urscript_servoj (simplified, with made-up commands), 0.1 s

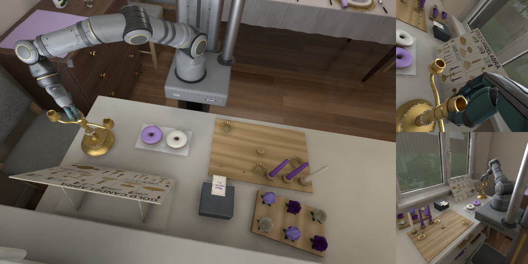R joints 36 52 -39 63 65 90 -116, 415 -356 1000, 1 -1 -100, 77 64 0, 24, tips 12 19 105, 18 55 106, 3 57 105. Torso joints 576. Base. Camera 775 108 1597, -52 -3 -86, -15 99 5
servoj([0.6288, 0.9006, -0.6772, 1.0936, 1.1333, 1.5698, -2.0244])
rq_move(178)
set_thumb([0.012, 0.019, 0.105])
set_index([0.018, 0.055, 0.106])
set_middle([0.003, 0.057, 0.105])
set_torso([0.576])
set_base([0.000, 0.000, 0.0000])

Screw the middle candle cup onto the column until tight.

servoj([0.5335, 0.8109, -0.7354, 1.3206, 1.2004, 1.3620, -1.8914])
rq_move(227)
set_thumb([0.014, 0.041, 0.099])
set_index([0.017, 0.043, 0.102])
set_middle([0.004, 0.051, 0.103])
set_base([0.000, 0.000, -0.0002])
